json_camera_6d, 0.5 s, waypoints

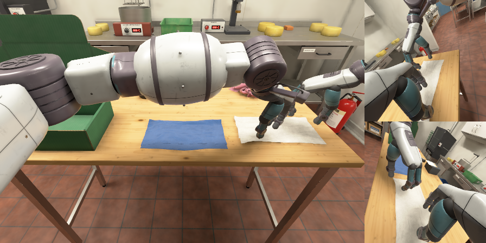R 417 -23 604, -1 79 61, -76 -40 51, 56, tips 21 20 153, 30 96 155, 5 96 154. L 266 19 553, 0 79 61, -77 39 -51, 56, tips 21 -20 153, 30 -96 155, 6 -96 154. Base. Head 0 37. Camera 415, 0 -80 -61
{"right": {"position": [0.417, -0.023, 0.604], "rotation": [-0.649, 0.460, -0.606, -0.761, -0.399, 0.512], "gripper": 0.056, "thumb": [0.021, 0.020, 0.153], "index": [0.030, 0.096, 0.155], "middle": [0.005, 0.096, 0.154]}, "left": {"position": [0.266, 0.019, 0.553], "rotation": [0.637, 0.469, -0.611, -0.771, 0.387, -0.506], "gripper": 0.056, "thumb": [0.021, -0.020, 0.153], "index": [0.030, -0.096, 0.155], "middle": [0.006, -0.096, 0.154]}, "base": [0.000, 0.000, 0.000], "head": [-0.001, 0.650]}

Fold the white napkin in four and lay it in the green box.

{"right": {"position": [0.356, -0.043, 0.646], "rotation": [-0.115, 0.606, -0.787, -0.993, -0.072, 0.090], "gripper": 0.056, "thumb": [0.021, 0.019, 0.154], "index": [0.029, 0.097, 0.155], "middle": [0.005, 0.097, 0.155]}, "left": {"position": [0.327, 0.013, 0.578], "rotation": [0.114, 0.605, -0.788, -0.994, 0.075, -0.086], "gripper": 0.056, "thumb": [0.021, -0.020, 0.153], "index": [0.030, -0.096, 0.155], "middle": [0.006, -0.097, 0.154]}, "base": [0.000, 0.000, 0.000], "head": [-0.001, 0.649]}
